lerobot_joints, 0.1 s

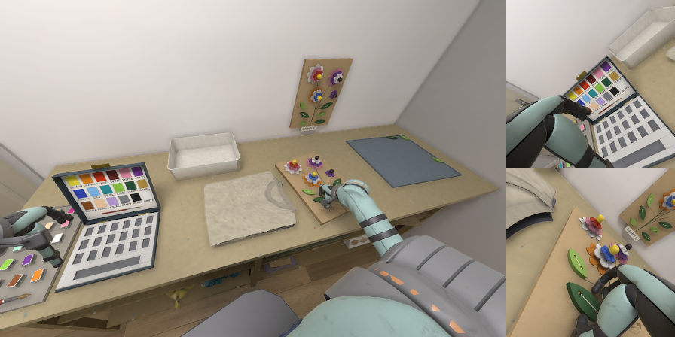R joints -18 34 25 114 51 -78 42, 314 -527 20, 0 0 -100, 87 -49 0, 23, tips 13 15 91, 14 64 92, 6 38 53. L joints 42 47 -16 136 105 -149 115, 419 206 253, 0 0 -100, -100 0 0, 81, tips 13 10 103, 18 -89 104, 3 -90 105. Torso joints 276. Base. Head -30 40. Camera 113 -43 607, 60 -38 -70, -50 -87 5
{"right_j1.pos": -18.0, "right_j2.pos": 33.6, "right_j3.pos": 25.5, "right_j4.pos": 113.6, "right_j5.pos": 50.8, "right_j6.pos": -78.2, "right_j7.pos": 41.9, "right_grip.pos": 29, "right_thumb_x.pos": 13.1, "right_thumb_y.pos": 15.3, "right_thumb_z.pos": 91.2, "right_index_x.pos": 13.7, "right_index_y.pos": 63.8, "right_index_z.pos": 91.7, "right_middle_x.pos": 5.6, "right_middle_y.pos": 38.0, "right_middle_z.pos": 52.6, "left_j1.pos": 42.3, "left_j2.pos": 47.0, "left_j3.pos": -15.9, "left_j4.pos": 136.2, "left_j5.pos": 105.3, "left_j6.pos": -148.8, "left_j7.pos": 115.4, "left_grip.pos": 100, "left_thumb_x.pos": 12.8, "left_thumb_y.pos": 10.3, "left_thumb_z.pos": 103.3, "left_index_x.pos": 17.8, "left_index_y.pos": -89.1, "left_index_z.pos": 104.3, "left_middle_x.pos": 3.4, "left_middle_y.pos": -89.5, "left_middle_z.pos": 105.2, "t1.pos": 275.7, "forward.pos": 0.0, "left.pos": 0.0, "turn_left.pos": 0.0, "pan.pos": -29.9, "tilt.pos": 40.1}

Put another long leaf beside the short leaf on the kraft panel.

{"right_j1.pos": -18.2, "right_j2.pos": 35.4, "right_j3.pos": 27.0, "right_j4.pos": 116.3, "right_j5.pos": 54.0, "right_j6.pos": -82.2, "right_j7.pos": 44.5, "right_grip.pos": 28, "right_thumb_x.pos": 13.1, "right_thumb_y.pos": 15.5, "right_thumb_z.pos": 91.2, "right_index_x.pos": 13.7, "right_index_y.pos": 64.1, "right_index_z.pos": 91.7, "right_middle_x.pos": 5.6, "right_middle_y.pos": 37.5, "right_middle_z.pos": 56.1, "left_j1.pos": 42.3, "left_j2.pos": 47.0, "left_j3.pos": -15.9, "left_j4.pos": 136.2, "left_j5.pos": 105.3, "left_j6.pos": -148.8, "left_j7.pos": 115.4, "left_grip.pos": 100, "left_thumb_x.pos": 12.8, "left_thumb_y.pos": 10.3, "left_thumb_z.pos": 103.3, "left_index_x.pos": 17.8, "left_index_y.pos": -89.1, "left_index_z.pos": 104.3, "left_middle_x.pos": 3.4, "left_middle_y.pos": -89.5, "left_middle_z.pos": 105.2, "t1.pos": 275.8, "forward.pos": 0.1, "left.pos": 0.1, "turn_left.pos": 0.0, "pan.pos": -29.9, "tilt.pos": 40.1}
